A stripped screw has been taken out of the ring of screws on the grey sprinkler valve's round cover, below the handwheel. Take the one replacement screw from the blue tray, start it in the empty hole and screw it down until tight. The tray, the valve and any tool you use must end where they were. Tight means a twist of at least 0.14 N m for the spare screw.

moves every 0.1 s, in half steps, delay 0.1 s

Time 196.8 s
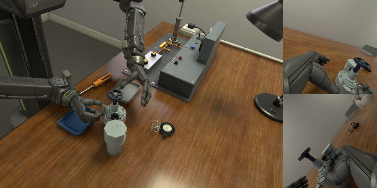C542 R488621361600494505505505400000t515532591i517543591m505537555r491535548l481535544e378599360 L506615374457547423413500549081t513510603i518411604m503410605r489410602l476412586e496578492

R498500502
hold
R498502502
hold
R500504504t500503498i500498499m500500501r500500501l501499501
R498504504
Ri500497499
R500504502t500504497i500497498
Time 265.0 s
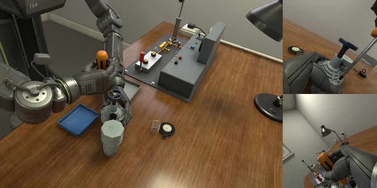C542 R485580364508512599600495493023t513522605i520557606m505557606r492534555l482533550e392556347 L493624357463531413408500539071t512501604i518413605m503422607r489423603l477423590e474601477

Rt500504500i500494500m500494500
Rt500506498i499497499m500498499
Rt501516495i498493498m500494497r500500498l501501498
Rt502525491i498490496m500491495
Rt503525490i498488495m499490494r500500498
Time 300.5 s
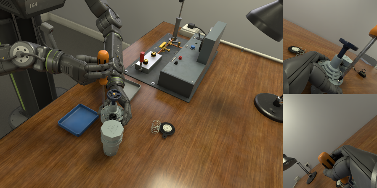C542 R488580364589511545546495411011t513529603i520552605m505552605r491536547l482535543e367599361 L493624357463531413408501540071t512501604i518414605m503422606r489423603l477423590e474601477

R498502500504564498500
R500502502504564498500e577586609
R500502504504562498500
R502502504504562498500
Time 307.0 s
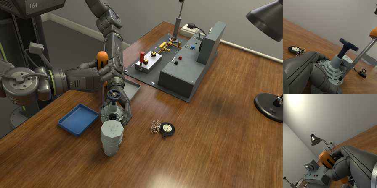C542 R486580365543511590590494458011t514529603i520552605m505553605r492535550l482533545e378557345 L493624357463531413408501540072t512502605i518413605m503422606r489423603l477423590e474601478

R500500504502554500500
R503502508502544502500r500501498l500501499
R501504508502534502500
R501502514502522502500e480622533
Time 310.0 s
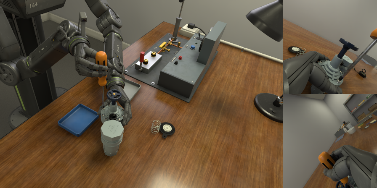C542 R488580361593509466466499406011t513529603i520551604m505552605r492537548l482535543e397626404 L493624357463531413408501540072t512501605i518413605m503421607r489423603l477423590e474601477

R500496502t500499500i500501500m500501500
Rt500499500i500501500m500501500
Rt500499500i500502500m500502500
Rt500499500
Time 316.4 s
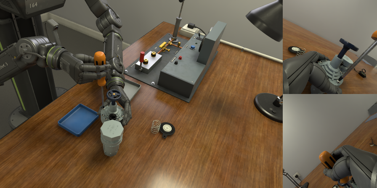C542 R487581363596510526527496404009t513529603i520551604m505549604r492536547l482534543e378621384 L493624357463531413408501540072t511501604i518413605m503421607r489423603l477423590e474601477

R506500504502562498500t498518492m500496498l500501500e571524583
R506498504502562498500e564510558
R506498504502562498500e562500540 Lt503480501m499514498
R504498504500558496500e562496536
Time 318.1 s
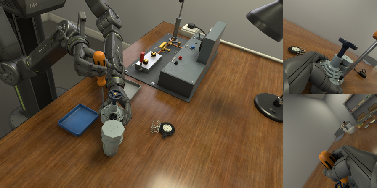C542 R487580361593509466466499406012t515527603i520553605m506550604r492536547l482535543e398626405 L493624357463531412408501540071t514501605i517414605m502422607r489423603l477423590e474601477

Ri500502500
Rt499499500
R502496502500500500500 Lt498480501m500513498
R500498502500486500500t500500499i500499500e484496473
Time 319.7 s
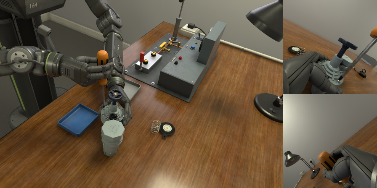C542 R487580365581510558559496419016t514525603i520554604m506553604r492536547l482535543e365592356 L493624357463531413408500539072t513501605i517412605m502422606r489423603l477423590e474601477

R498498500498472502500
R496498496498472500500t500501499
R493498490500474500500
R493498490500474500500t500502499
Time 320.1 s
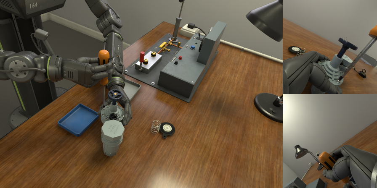C542 R488580366569510571572495431016t514525604i520554604m506553604r492536547l482535543e367572348 L493624357463531413408500539072t512502604i517412605m502422606r489423603l477423590e474601477

R492500495498472502500i500499500
R496502502498470504500
R500502504498462504500
R502500504498448502500
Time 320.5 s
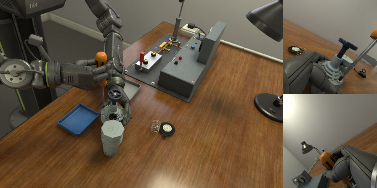C542 R486580364558510581581495442015t514526603i520554605m506553604r492536547l482535543e370560346 L493624357463531413408500539072t511502604i517412605m502422606r489423603l477423590e474601477

R500500502496432502500
R500500502496422504500
R498502502496428504500
R498500504496450504500t501501499i500499499
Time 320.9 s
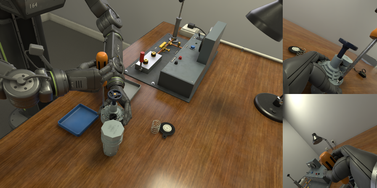C542 R486580365529511595596494471015t514526603i520554605m506553604r492536547l482535543e382555345 L493624357463531413408500539072t511502604i518412605m502422606r489423603l477423590e474601477

hold
Lt500480501
Rt498495502i499499501m500498501r500498509l501498507
Rm500497501
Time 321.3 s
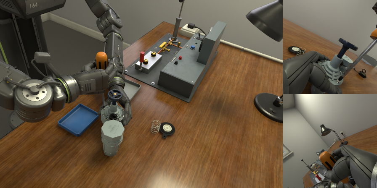C542 R485580365508514599600496493014t514526602i520553604m506553604r492536547l482535543e391555347 L493624357463531413408500539072t511502604i518412605m502422606r489423603l477423590e474601477

hold
Rt499498501i500497501m500495501
Ri500496500m500495500
Ri500496500m499500500
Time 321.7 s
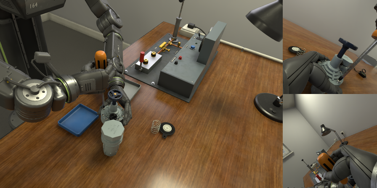C542 R485580365508514599600496493018t513521604i520552605m506550606r492534555l482533550e391555347 L493624357463531413408500539072t512502604i518412605m502422606r489423603l477423590e474601478

Ri500494500m500502499
Ri500497500
Rt501511498i499497499m500494498r500500499
Rt502521494i498494496m499489496r500500497l500500498
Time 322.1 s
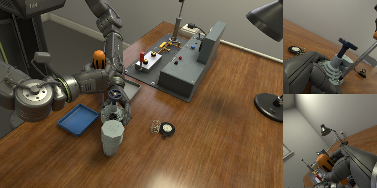C542 R485580365508513599600496493018t512519605i520549606m505550605r492534556l483533550e391555347 L493624357463531413408500539072t512502604i518412605m502422606r489423603l477423590e474601478

Rt503529490i498490495m499486494
Rt502525491i498489495m499489495
Rt502522492r500500498l500500498
R500502504i499491497m498490495r500500498
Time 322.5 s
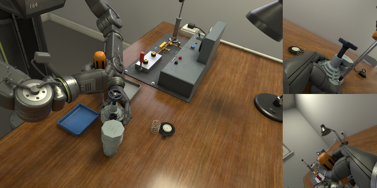C542 R485580365508513599600496493009t513525604i519547604m506545604r492534552l482533548e391555347 L493624357463531413408500539072t512502604i518412605m502422606r489423603l477423590e474601478

R500504504500506498500l501500498
R500504502502524498500r500500498l501501498
R498504502502542498500
R498502502502554500500t500520493r500500498l500500498
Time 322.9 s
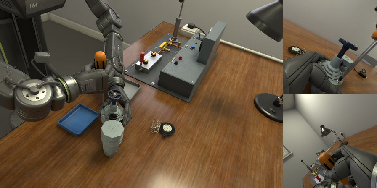C542 R485580365511513599599495489009t514525604i520547604m504545605r492534551l483533546e390555346 L493624357463531413408501540072t511502604i518412605m502422606r489423603l477423590e474601477

R498502502502558500500
R500500502502560500500m500490494r499501498l500500498
R500500502502560500500 Lt502480501m501513498
R500500502502558500500
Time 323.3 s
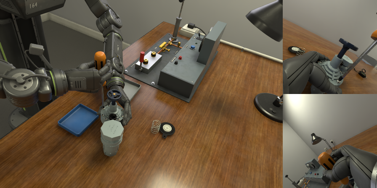C542 R486580365540511591592495460009t514525604i520547604m504545605r492534549l482534544e377556345 L493624357463531413408501540072t511501604i518412605m502422606r489423603l477423590e474601477

R500500504502554500500
R503500508500544500500
R499504508500530502500r500501499l500501500
R497502516500518502500e480618533
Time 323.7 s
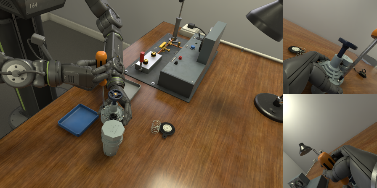C542 R487580365566510574575495434009t513525604i520547604m504545604r491535548l482534543e368565346 L493624357463531413408500539072t513501605i518412605m503422606r489423603l477423590e474601477

R495502510500514500500e487626543
R494502500502518500500e493632554
R493502492502522498500
R495502492502528498500
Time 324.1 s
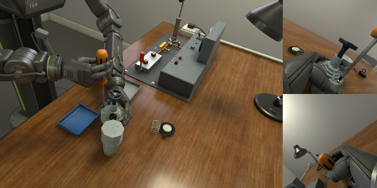C542 R487580366572511568569495427009t513525604i520547604m504545604r491536547l482535543e366584352 L493624357463531413408501540072t513501604i518412605m503422606r489423603l477423590e474601477

R498502496502538498500
R500502498502550498500t500521492
R502502498502558498500
R500502496504564498500
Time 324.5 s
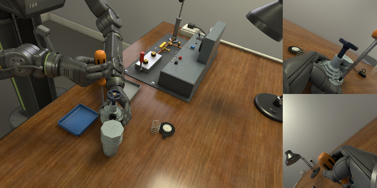C542 R487581365583511554555495417009t513525604i520547604m504545604r491536547l482535543e368604364 L493624357463531413408501540072t512501604i518412605m503422606r489423603l477423590e474601477

R500500498504564498500
R502500500504564498500
R502500502502564498500t499520493m500489494e582556624
R504500502502562498500e574534599
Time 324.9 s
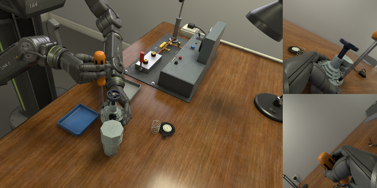C542 R487581363597510524524497403008t513525603i520547604m504545604r491536547l482535543e379622387 L493624357463531413408501540072t511501604i518412605m503421606r489423603l477423590e474601477

R504500504502562498500e564518570
R504498504502562498500t498520493m497491495e561506550
R504498504500562498500e560498532
R504498506500554496500e553492517
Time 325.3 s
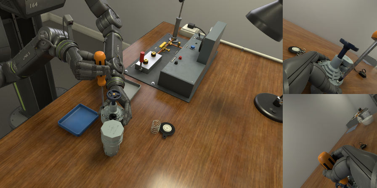C542 R487581361599510490490499401008t514525604i520547604m507544604r491536547l482535543e390626400 L493624357463531412408501539072t511501604i518412605m503421606r489423603l477423590e474601477

R504498506500538496500m499489494 Lt503480501i497510502m499514498
hold
hold
Rt497520493m501488492
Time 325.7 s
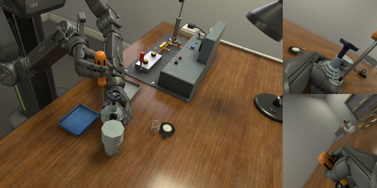C542 R487581361594509466466500406008t513525604i520547604m503544605r491536547l482535543e397626403 L493624357463531412408501539071t511501604i518414605m503421606r489423603l477423590e474601477

hold
R504498504
R504494504m498491494
R504492504t497517494i498493497m497493496
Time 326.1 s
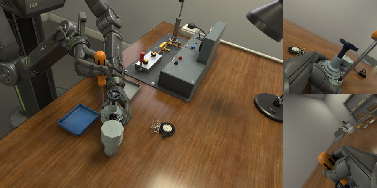C542 R487581361593510465465500406007t513525604i520547604m507544604r491536547l482535543e397626403 L493624357463531412408501539071t511501604i517415605m503421606r489423603l477423590e474601477

R504490504t499507498i499497499m499497498
Rt500499500i500501500m501500500
Rt500499500m502501500
Rt500499500i500502500m501501500
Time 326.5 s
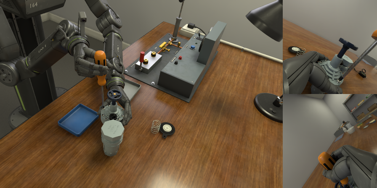C542 R487581361593510465465500406010t513524604i520547604m507545605r491536547l482535543e397625403 L493624357463531413408501540071t513501604i517415605m503421606r489423603l477423590e474601477

Rt500499500i500502500m501502499
Rt500496500i500505500m501505499
Rt499495500i500507501m501511500r500500503l500499503
Rm500510501r500499503
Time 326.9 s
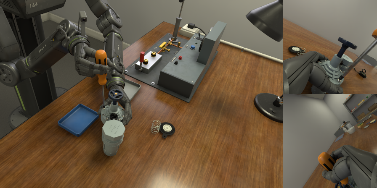C542 R488580361593509466466500406014t513522604i520550604m508547604r491536547l482535543e397625403 L493624357463531413408500539070t514501605i516415605m502422606r489423603l477423590e474601477

Rt499499501i500504501m498507502r500498506l500498505 Lt499480501i500507502
R500498502498498500500t500502501m498503501
R500500502498478500500m498501500r500500503l500500502 Lt498480501
R500500500498454500500t500503500i500501500r500500502l501500501e440492434
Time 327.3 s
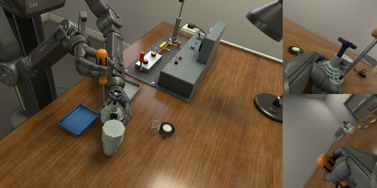C542 R488580361594509466466499406026t513519604i520556605m507557605r492534552l482533548e397625402 L493624357463531413408500539071t514501605i517414605m502422606r489423603l477423590e474601477

R500500500498432502500m499500500r500500502l501500501
R498498502496422502500
R496498504496418502500l500500501e389438363 Lt497480501
R496496504496416500500l500500501
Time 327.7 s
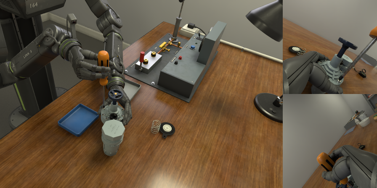C542 R488580362599509495495498400024t513521605i520557605m506557605r492534555l482533549e386623390 L493624357463531413408500539071t513501605i517413605m502422606r489423603l477423590e474601477

R496498504498414502500
R498496504498416502500
R496496500500430500500
R494496498500448500500
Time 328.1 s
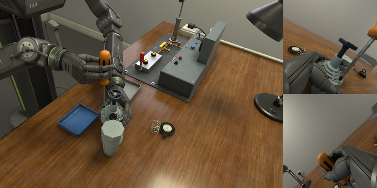C542 R488580364591510540541496409024t513521605i520557605m505557605r492534555l482533550e370607367 L493624357463531413408500539071t512502604i518414605m502422606r489423603l477423590e474601477

R492496495500464500500
R496498500500470502500
R498498500500474502500
R500498502498474500500
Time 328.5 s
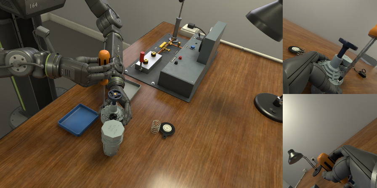C542 R487580365578510562563496422024t513521605i520557605m505557605r492534555l482533550e365588354 L493624357463531413408500539071t512502604i518414605m502422606r489423603l477423590e474601477

R498498498498476500500
R494498494498476500500
R493498490498476500500
R492500493498472502500
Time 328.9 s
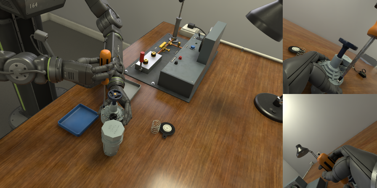C542 R488580365568510573573495432024t513521605i520557605m505557605r492534555l482533550e367569347 L493624357463531413408500539071t512502604i518414605m502422606r489423603l477423590e474601477

R496502500498470504500
R498502502498468504500
R500502504498456502500
R500502502498440502500
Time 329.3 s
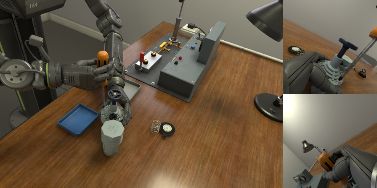C542 R486580365556510582583495444024t513521605i520557605m505557605r492534555l482533550e371558345 L493624357463531413408500539071t512502604i518414605m502422606r489423603l477423590e474601477

R500500502496426502500
R500502502496422504500
R498500504496438504500
hold
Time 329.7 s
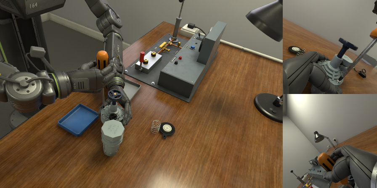C542 R486580365524512596597494477024t513521605i520557605m505557605r492534555l482533550e385554346 L493624357463531413408500539071t512502604i518414605m502422606r489423603l477423590e474601478

hold
Rt500502500i500498500m500498500
Rt500505500i500495500m500495500
Rm500495500
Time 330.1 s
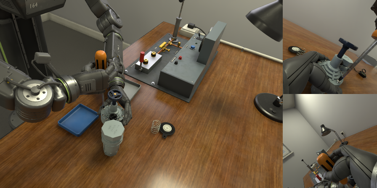C542 R485580365508513599600496493023t513522604i520557605m505557605r492534555l482533550e392554347 L493624357463531413408500539071t512502604i518414605m502422606r489423603l477423590e474601478

Rt500505500i500495500m500495500
Rt500499500i500499500m500494500
Rt500507498i499496499m500497498
Rt501517494i498492497m499494496r500500498l500500498 Lt500480501m501514499
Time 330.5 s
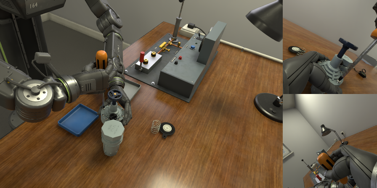C542 R485580365508513599600495493017t513524605i520553606m505552606r492534555l482533550e392554347 L493624357463531413408500539071t512502604i518414605m502422606r489423603l477423590e474601478

Rt503526490i498489496m499491495l501500498
Rm499490495r500500498
R500500502t503522492r500500498l501501498
R500504502r500500498
R500504502500514500500i499490497r500500498l500500498
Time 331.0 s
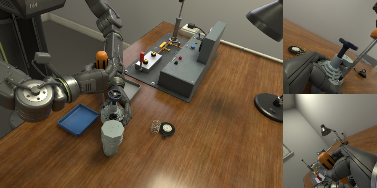C542 R485580365508513599600495493012t513527604i520551605m505551605r492534553l483533548e392554347 L493624357463531413408500539071t512501604i518414605m503422607r489423603l477423590e474601478

R500504504500532500500t502521492r500500498l500500498
R498502504502550500500
R498500502502558498500r500500498l500500498
R498500502502560498500 Lt502480501m499514498
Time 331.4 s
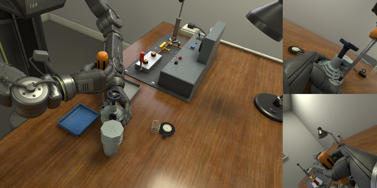C542 R485581365521513597598495480012t513527604i520552605m505551605r492534551l482533545e386554346 L493624357463531413408501540071t511501604i518414605m504421607r489423603l477423590e474601477

R498500502502562498500i498489496r500501498l500501498
R498500504502560500500
R498500502502558500500
R503500508500548502500
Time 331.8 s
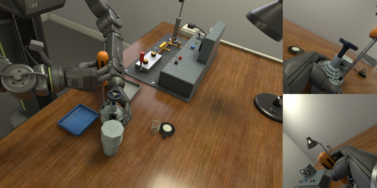C542 R487580365552510585585494448012t513527604i520551605m505551605r492535548l482534543e373558345 L493624357463531413408501540071t512501604i518414605m503422606r489423603l477423590e474601477

R505502510500534502500t501521492r500501499l500501499
R499502510500522502500
R497502512500514500500e484620537
R492502499500516500500e487628547
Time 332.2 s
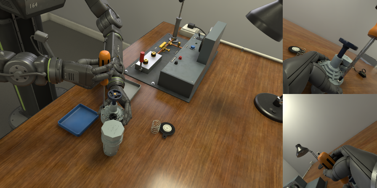C542 R488580366569511571572496431012t513527604i520551605m505551604r492536548l482535543e367571348 L493624357463531413408501540071t513501604i518414605m503422606r489423603l477423590e474601477

R492502495500518498500
R493502490502520498500
R496502494502526498500
R500502498502538498500
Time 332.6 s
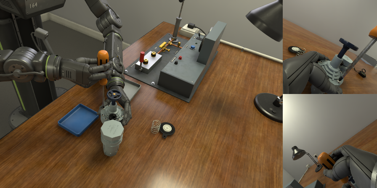C542 R487581365575511565566495425012t513527604i520551605m505551604r492536547l482535542e365589355 L493624357463531413408501540071t512501604i518414605m503422606r489423603l477423590e474601477

R502502500502552498500
R502500498502560498500
R500500496504564498500
R500500496504564498500
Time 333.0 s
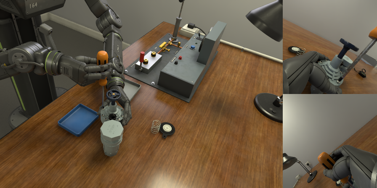C542 R487581365588511547547496412012t513527604i520551604m505551605r492536547l482535542e371611371 L493624357463531413408501540071t511501604i518414605m503421606r489423603l477423590e474601477

R502500498504564498500
R502500500502564498500e582552624 Lt503480501i498508502
R504500504502562498500e572532597
R504500504502562498500e564516570
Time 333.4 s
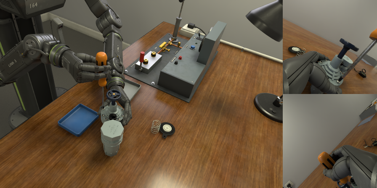C542 R487581362598510514515497401012t514527604i520551605m505551605r492536547l482535542e383625392 L493624357463531413408501539071t511501604i518414605m503421606r489423603l477423590e474601477

R504500504502562498500t499520492e561506548
R504500504502562498500e560496530
R504498506500554496500e553492515
hold
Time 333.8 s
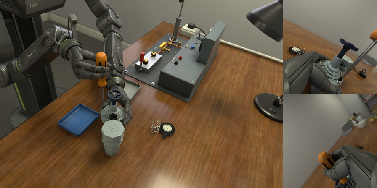C542 R487581361598510481481499402012t514528604i520551605m505551605r492536547l482535542e392626401 L493624357463531412408501539071t511501604i518413605m503421606r489423603l477423590e474601477

Lt504480501
hold
hold
hold
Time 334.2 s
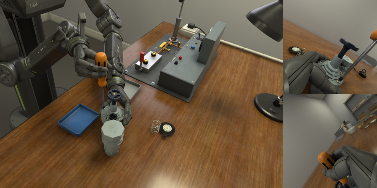C542 R487581361594509466466499406012t514528604i520551605m505551605r492536547l482535542e396626402 L493624357463531412408501539071t512501604i518413605m503421606r489423603l477423590e474601477

R504494504
R504492504t498515495i498492498m500492497
Rt499505498i499497499m500497499
Rt501500500i500501500m500501500
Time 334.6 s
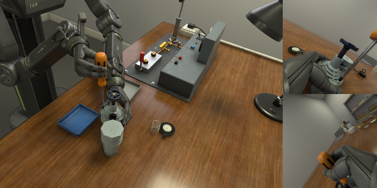C542 R487581361594509466466499406012t513528604i520552605m505551605r492536547l482535542e397626402 L493624357463531412408501540071t512501604i518413605m503421606r489423603l477423590e474601477

Rt501499500m500501500
Rt500499500i500502500m500502500
Rt499498500i500502500m500502500
hold
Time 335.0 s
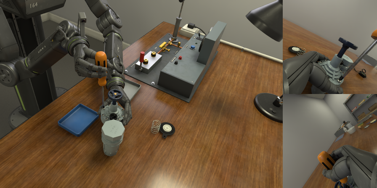C542 R487581361594509466466499406015t514526604i520553605m505553605r492536547l482535542e397626402 L493624357463531413408501539071t514501605i517413605m503422606r489423603l477423590e474601477

R502494504t500499500 Lt499480501
R502496504500496500500t500499500i500501500m500502500r500499503l500499501
R500498502500476500500t499498500i500501500m500502500l500498504
R500498502498450500500t499498501i500502501r500497504l500499503e436490432
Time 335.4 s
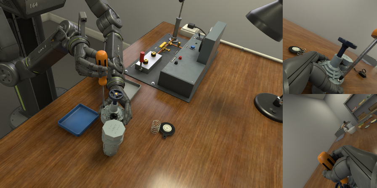C542 R488580361594509467467499406019t514524604i520555605m505555605r492536548l482535543e397625402 L493624357463531413408500539071t515501605i517413605m503422606r489423603l477423590e474601477

R498498500496430500500m500501500r500499505l501499505 Lt498480501
R496498502496420502500i500501500
R496498504496416502500l501499503e389432361
R496498504498416502500r500500502 Lt497480501
